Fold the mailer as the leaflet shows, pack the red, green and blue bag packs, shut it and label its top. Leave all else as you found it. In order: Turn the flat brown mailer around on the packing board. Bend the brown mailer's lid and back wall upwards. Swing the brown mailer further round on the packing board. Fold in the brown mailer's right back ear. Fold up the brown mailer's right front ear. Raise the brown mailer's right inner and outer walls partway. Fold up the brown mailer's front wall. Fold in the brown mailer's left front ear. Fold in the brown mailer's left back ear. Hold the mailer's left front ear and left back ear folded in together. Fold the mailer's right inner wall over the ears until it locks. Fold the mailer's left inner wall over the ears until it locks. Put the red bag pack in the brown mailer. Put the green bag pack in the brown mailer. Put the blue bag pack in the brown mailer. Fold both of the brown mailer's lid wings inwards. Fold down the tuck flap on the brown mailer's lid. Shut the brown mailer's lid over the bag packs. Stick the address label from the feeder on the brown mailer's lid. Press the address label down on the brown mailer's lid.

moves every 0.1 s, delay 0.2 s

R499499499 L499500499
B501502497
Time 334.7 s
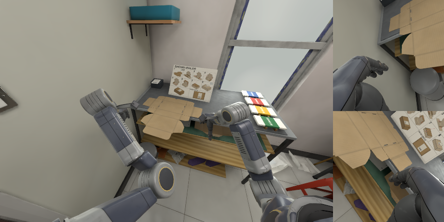C538 R555613354500600500490500599096t515488623i521606624m504606625r487607622l472604602e590615281 L450597349500600500510500401096t515512623i521394624m504394625r487393622l472396602e493593284

B505506490
B510511479
B515517468
B519523459
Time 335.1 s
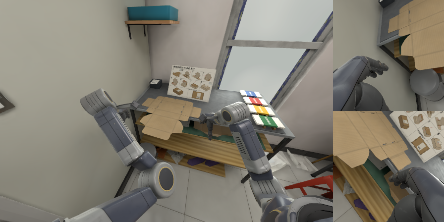C538 R555613354500600500490500599096t515488623i521606624m504606625r487607622l472604602e589615282 L449596349500600500510500401096t515512623i521394624m504394625r487393622l472396602e493593284

B523528450
B527531442
B531534435
L500499499 B534537430
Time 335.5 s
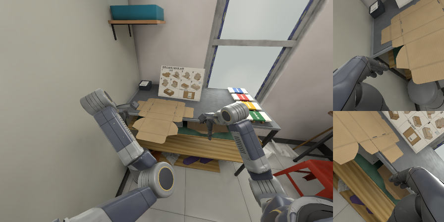C538 R555613354500600500490500599096t515488623i521606624m504606625r487607622l472604602e590614282 L449597349500600500510500401096t515512623i521394624m504394625r487393622l472396602e493593284

B536539426
B537541423
B538541421
B538541421
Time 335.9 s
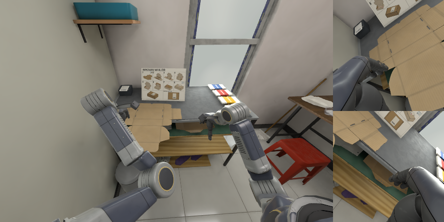C538 R555613354500600500490500599096t515488623i521606624m504606625r487607622l472604602e591615283 L450597349500600500510500401096t515512623i521394624m504394625r487393622l472396602e494593282

B537540422
B535539425
B533537430
B531535436
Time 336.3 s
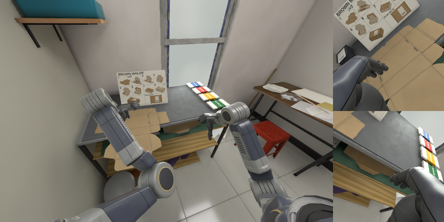C538 R555613354500600500490500599096t515488623i521606624m504606625r487607622l472604602e590615281 L450597349500600500510500401096t515512623i521394624m504394625r487393622l472396602e494593284

B527531443
B523527450
B519522459
B515517468
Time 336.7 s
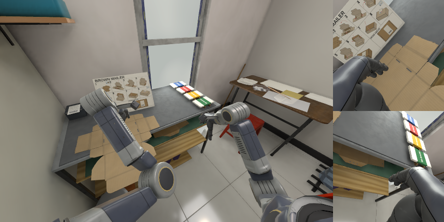C538 R555613354500600500490500599096t515488623i521606624m504606625r487607622l472604602e591615281 L450597349500600500510500401096t515512623i521394624m504394625r487393622l472396602e494593283

B510511479
B504506490
hold
hold
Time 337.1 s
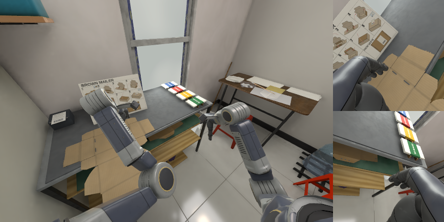C538 R555613354500600500490500599096t515488623i521606624m504606625r487607622l472604602e590615281 L450597348500600500510500401096t515512623i521394624m504394625r487393622l472396602e494593283

hold
hold
hold
hold
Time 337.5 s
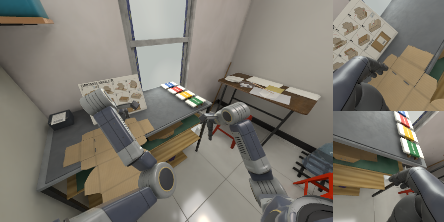C538 R555613354500600500490500599096t515488623i521606624m504606625r487607622l472604602e590615281 L450597349500600500510500401096t515512623i521394624m504394625r487393622l472396602e493593284

hold
hold
R499502499 L499502499
R499509499e500509500 L499509499e499509500
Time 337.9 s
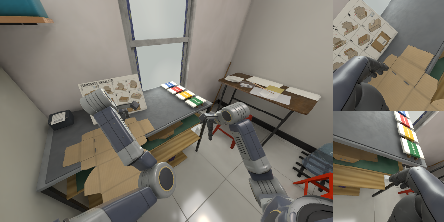C538 R555613354500600500490500599096t515488623i521606624m504606625r487607622l472604602e590615281 L450597349500600500510500401096t515512623i521394624m504394625r487393622l472396602e493593284

R499517499e500517500 L499518499e500518500
R499523499e499523499 L499524499e500523499
R500524499e498523498 L500524499e499523499
R500521499e499521499 L499522499e499522500
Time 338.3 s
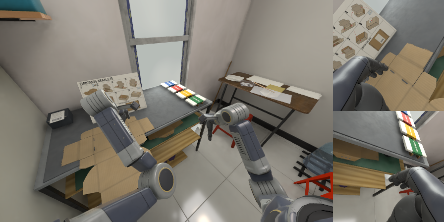C538 R555614354500600500490500599096t515488623i521606624m504606625r487607622l472604602e590615281 L450598349500600500510500401096t515512623i521394624m504394625r487393622l472396602e493594283

R499518499e500519501 L499518498e500519501
R499514499e501516504 L499514498e500516503
R499507499e502510505 L499507499e500510504
hold
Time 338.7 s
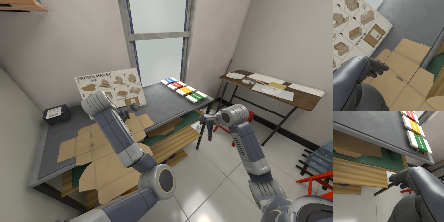C538 R555614354500600500490500599096t515488623i521606624m504606625r487607622l472604602e590615281 L450598349500600500510500401096t515512623i521394624m504394625r487393622l472396602e493594283

hold
hold
hold
hold
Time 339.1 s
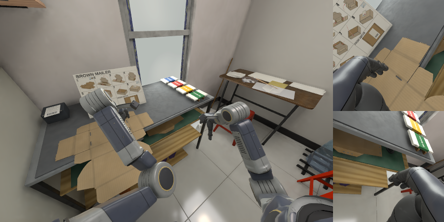C538 R555613354500600500490500599096t515488623i521606624m504606625r487607622l472604602e590614282 L450596349500600500510500401096t515512623i521394624m504394625r487393622l472396602e493593284

L500499500
L500496503502501500500
L499492507504501501500e495502503
L499488511506502502500e492504505
L500484515507503503500e490504507
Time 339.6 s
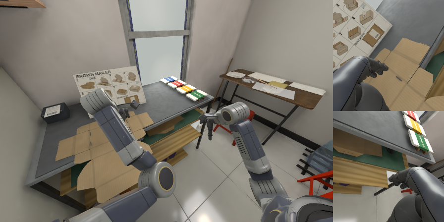C538 R555613354500600500490500599096t515488623i521606624m504606625r487607622l472604602e590614281 L450595350500600502509502400096t515512623i521394624m504394625r487393622l472396602e492593284

L501480518509504504500e488503508
L503476521511504504500e485504509
L505474523511505504500e482505510
L508473525512507505500e479505511
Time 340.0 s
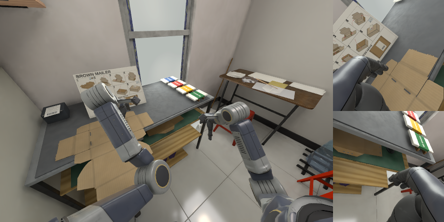C538 R555613354500600500490500599096t515488623i521606624m504606625r487607622l472604602e590614281 L450588358495599514504514401096t515512623i521394624m504394625r487393622l472396602e487595288

L511473526512508505500e478507510
L514474525512509506500e474506511
L517478524511510506500e472507510
L521484523510511505500e471507509
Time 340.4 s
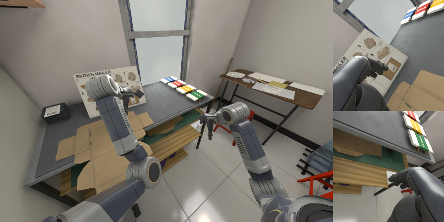C538 R555613354500600500490500599096t515488623i521606624m504606625r487607622l472604602e590614281 L455576370489594531492530405096t515512623i521394624m504394625r487393622l472396602e478597293

L524491522508512505500e469507508
L525499520505512505500e466507507
L525509518503512504500e464506505
L523519516500512502500e463507503
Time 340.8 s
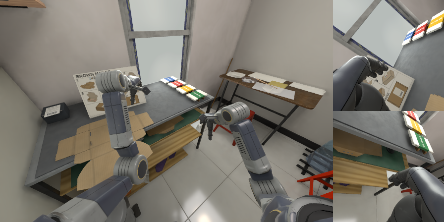C538 R555613354500600500490500599096t515488623i521606624m504606625r487607622l472604602e590614281 L465570381488589545473540412096t515512623i521394624m504394625r487393622l472396602e464599296

L521530514497511501500e463506501
L517534510495511501500e462503501
L511527504494513502500e461496503
L503516498493516505500e459486506
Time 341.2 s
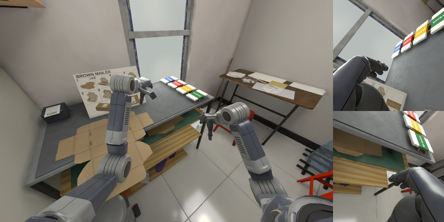C538 R555613354500600500490500599096t515488623i521606624m504606625r487607622l472604602e590615281 L475580388491589544457537417096t515512623i521394624m504394625r487393622l472396602e448602298

L496509493493516506500e458479506
L489510491492515507500e457476504
L482515489490513506500e458476501
L475518488488510506500e460475498
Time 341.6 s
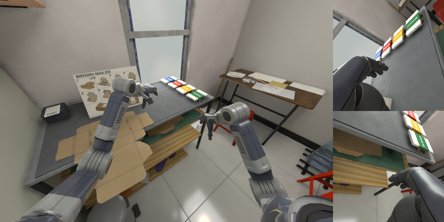C538 R555613354500600500490500599096t515488623i521606624m504606625r487607622l472604602e590615281 L476588387493593536437524426096t515512623i521394624m504394625r487393622l472396602e430594300

L470519486488508505500e463477495
L466519485488506504500e465478492
L464519484488505502500e468480490
L464517484488503501500e471479489
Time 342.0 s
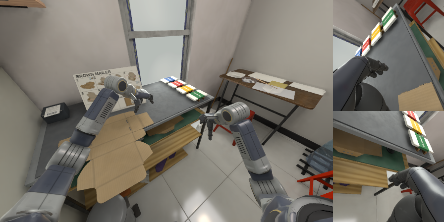C538 R555613354500600500490500599096t515488623i521606624m504606625r487607622l472604602e590614281 L465596382488597521426505433096t515512623i521394624m504394625r487393622l472396602e413584297

L465516484488501501500e475480489
L466513484489500500500e479483489
L469511485491499499500e482485490
L472509487493498499500e484486490
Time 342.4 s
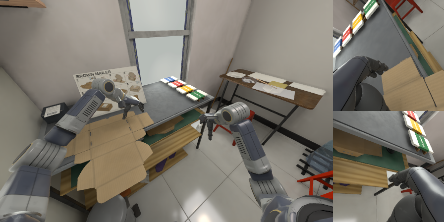C538 R555613354500600500490500599096t515488623i521606624m504606625r487607622l472604602e590614281 L449604375486599504424492436096t515512623i521394624m504394625r487393622l472396602e401576292

L476507488494498499500e488490492
L481505490495499499500e492491495
L487504492496499500500e495494496
L492502495498499500500e497495498
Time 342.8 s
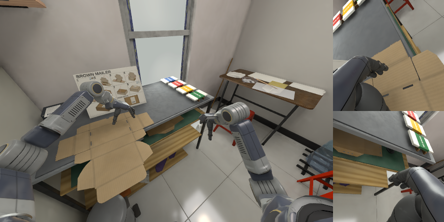C538 R555613354500600500490500599096t515488623i521606624m504606625r487607622l472604602e590614281 L437608369488599493425486435096t515512623i521394624m504394625r487393622l472396602e395571288

L497500497
hold
hold
hold
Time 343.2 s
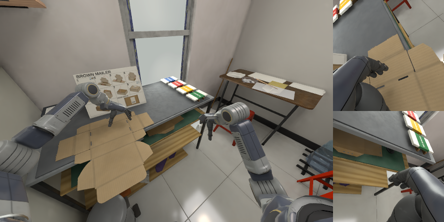C538 R555613354500600500490500599096t515488623i521606624m504606625r487607622l472604602e590615281 L434609368488599490425485435096t515512623i521394624m504394625r487393622l472396602e394570287

hold
hold
L500499498
hold
L500499498
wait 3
Li499500500m500508500r500502501
Li497500500m500530494r500525500l501510505
Li495500500m501553474r501555484l504540505
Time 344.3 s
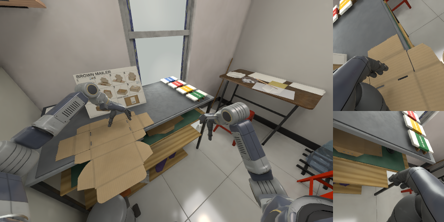C538 R555613354500600500490500599096t515488623i521606624m504606625r487607622l472604602e590615281 L434609367488599490425485435096t515512623i521394624m504396625r487393622l472396602e394570286

Li495500500m502551453r502559458l507562483
Lm502529457r502537446l506551456
Lm501509476r501512463l503524456
Lm500501492r501501485l500502474
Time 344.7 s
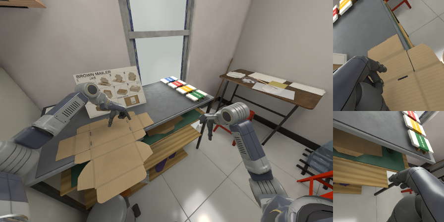C538 R555613354500600500490500599096t515488623i521606624m504606625r487607622l472604602e590615281 L434609367488599490425485435072t515512623i515395624m506455582r489459582l478459587e394570286

Lr501500496l500500494
Lm500500499l501500498
Lr500500499l501500498
hold
hold
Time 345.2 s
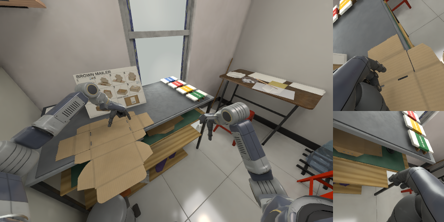C538 R555613354500600500490500599096t515488623i521606624m504606625r487607622l472604602e590615281 L434609367488599490425485435072t515512623i515395624m506456574r490460566l479461560e394570286

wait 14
R490500493501496501500t500501501i500499501m500498500r500498500l500499501 Lt500498500i500504501
R479500487501492502500t500503501m500499500r500495500l500497502 Lt500490502i500516502
R467500481502487503500t500516504i500491503m500493501 Lt500487501i500517501
R459500476502484504500t500505501i500496501m500499500 Lt500485500i500513500
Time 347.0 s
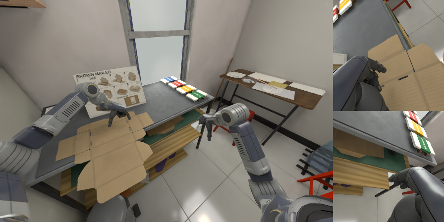C538 R551613351498600501484499599096t515489623i521604625m504605625r488604622l472603603e589616280 L434609367488599490425485435065t515509624i515401625m506456574r490460566l479461560e394570286

R455501473502482505500t500511502i500493502m500498500 Lt500489500i500504500
R455501473503482505500t500515501i500492501m500498500e490509496 Lt500496500i500506500
R455500474503482505500e491507497 Lt500489500i501513500m500500498r500500497l500500498
R455501474502482505500t500509500 Lt500498500i500501500m500501500r500500499l500499500
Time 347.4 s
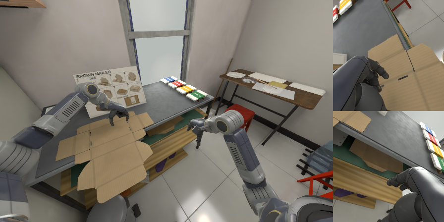C538 R532613341492600503459494591079t515503627i521593628m504602626r488602622l472601604e584620278 L434609367488599490425485435044t515494624i515414625m506456574r490460566l479461560e394570286

R455501474502482504500t500499500i500504499 Lm500500501r500500501
R455501474503483504500t500480498i500514497m500501500 Lm500500501l500500501
R455500474503483505500 Li500497500r500500501
R455501474502482505500 Li500499500
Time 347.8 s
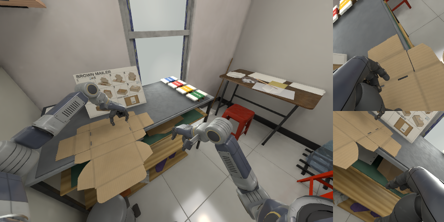C538 R511614330485599504437487577074t515506627i521590628m504600626r488602622l472601604e579623278 L434609367488599490425485435040t515491624i515416625m506456574r490460566l479461560e394570286

R456501474502482505500e490501505
R456501474503482505500e490500507
R456501474503482505500
R455501474502482505500
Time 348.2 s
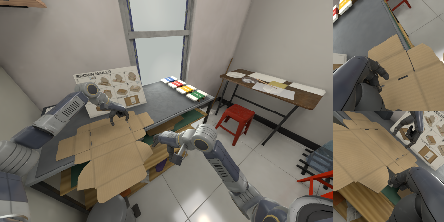C538 R491614319477597502420480556092t515493624i521599626m504601626r488602622l472601604e574624280 L434609367488599490425485435041t515492624i515415625m506456574r490460566l479461560e394570286

R455500475502483505500
R455500475503483505500
R456501475503482505500
R456501474503482505500
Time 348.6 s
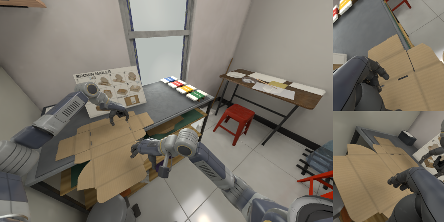C538 R471614308470596499409472532092t515493624i521599626m504601626r488602622l472601604e567623286 L434609367488599490425485435041t515492624i515415625m506456574r490460566l479461560e394570286

R455500475502483505500e480490518
R455500475502483505500
R456501475503482506500
R456501475503482506500 L501503499
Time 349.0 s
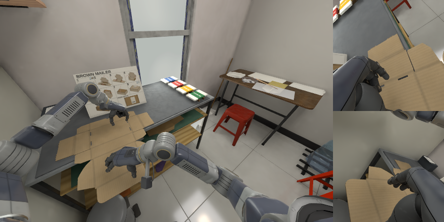C538 R451615297465594493406466506092t515493624i521599626m504601626r487602622l472601604e557619293 L434609367488599490425485435041t515492624i515415625m506456574r490460566l479461560e394570286

R455500475503483505500 L499521497499500500500
R455500476502483505500 L497538496
R455502476502483505500 L498529497
R457505477502484505500 L500510499
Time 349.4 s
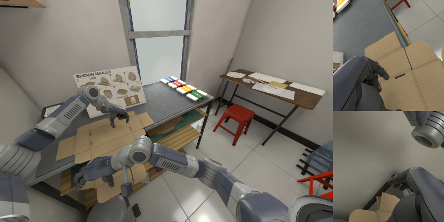C538 R430616286462591487411460479093t515493624i521599626m504601626r487602622l472601604e542613299 L433618367488599489425484435041t515492624i515415625m506456574r490460566l479461560e394575285

R468508481502489504500
R480510486501494502500
R491507493500497501500
R498502498
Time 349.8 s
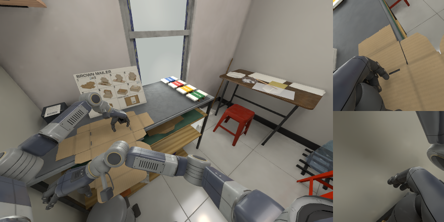C538 R416619278461590482418457463093t515493624i521599626m504601626r487602622l472601604e529609298 L433621366488599489425484435041t515492624i515415625m506456574r490460566l479461560e394577285

hold
hold
hold
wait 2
R502498499
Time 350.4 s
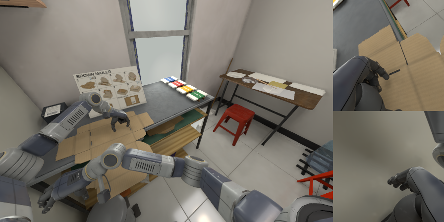C538 R415620277460590482418456462093t515493624i521599626m504601626r487602622l472601604e529609298 L433621366488599489425484435041t515492624i515415625m506456574r490460566l479461560e394577285

hold
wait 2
R503505500e504501501 L501504499
R505511502500501500500e507504500 L501509499
R506514503 L501509499
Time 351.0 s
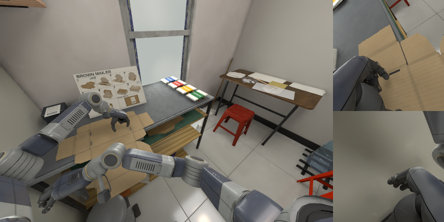C538 R415620277460590482418456462093t515493624i521599626m504601626r487602622l472601604e529610298 L433621367488599489425484435041t515492624i515415625m506456574r490460566l479461560e394577285

R506513503500501500500 L501507499
R504507501 L500506499
L500508499e500500499
R501500500 L500508499i500498500
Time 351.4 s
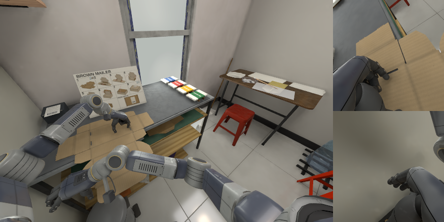C538 R417625279460590482418456464093t515493624i521599626m504601626r487602622l472601604e532612297 L434624367489599490425485435041t515492624i515416625m506456574r490460566l479461560e394579285

L499508498
hold
Li500496501
hold
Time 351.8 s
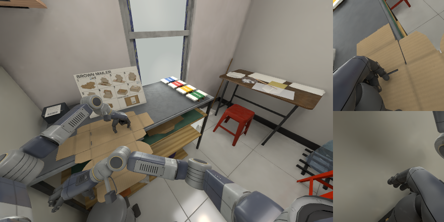C538 R417626279460590482418456464093t515493624i521599626m504601626r487602622l472601604e532612297 L434624367490599491425486435041t515492624i515417625m506456574r490460566l479461560e394579285

Li500495501
hold
R500499501 Li500494500
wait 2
Li500493500
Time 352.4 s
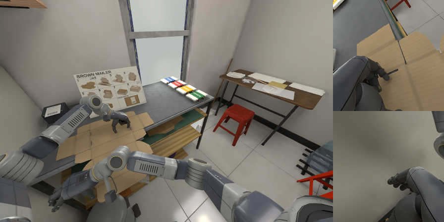C538 R417626279460590482418456464093t515493624i521599626m504601626r487602622l472601604e532612298 L434624367490599491425487435041t515492624i515416626m506456574r490460566l479461560e394579285

hold
R503498501500501500500 L500507499
R506496502 L500504499i500493499
R509496503500501500500 L500503498i500492499
R510497502500502500500
R515499500
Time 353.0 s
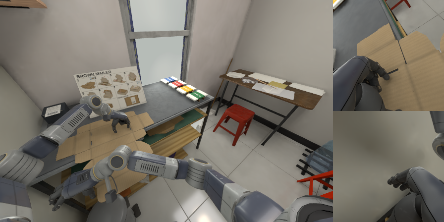C538 R419624280460590483417456465093t515493624i521599626m504601626r487602622l472601604e534613298 L433624367490599490425486435041t515492624i515415625m506456574r490460566l479461560e394578285

R523499499500501500500 L501503499i499494500
R530500499500502500500
R536500500500503500500
R540500503500504500500e534515487 Li500499500
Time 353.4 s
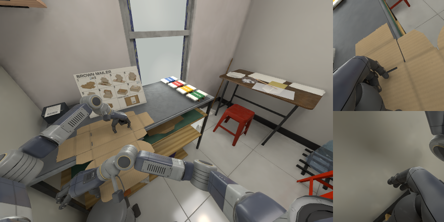C538 R426624280460590484417456466092t515493625i521599626m504601626r487602622l472601604e542617295 L434624367489599490425486435043t515492624i515411625m506456574r490460566l479461560e394578285

R541500505500504500500t500498499
R540500507500505499500 Li500501501
R539500510500506499500 Li500502501
R538500512500507500500
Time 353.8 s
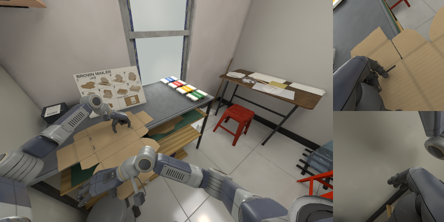C538 R443624282458590486415456472091t516494625i521599626m504601626r487602622l472601604e556624287 L434624367489599490425486435044t515492624i515411625m506456574r490460566l479461560e394578285

R537500514500508500500t499497499 Li500502500
R537500516500509499500
R536500518500510499500 Li501502500
R534500520500511499500t498498500e509507469
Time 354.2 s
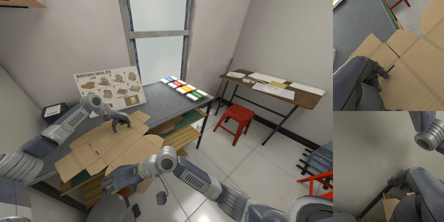C538 R459624287456590491412455482092t516493624i521599626m504601626r487602622l472601604e565630272 L433624367489599490425486435042t515492624i515413626m506456574r490460566l479461560e394578285

R533500521500511499500e505506471
R533500523500512499500e500506473
R531500524500513499500t499501500
R530500526500513499500
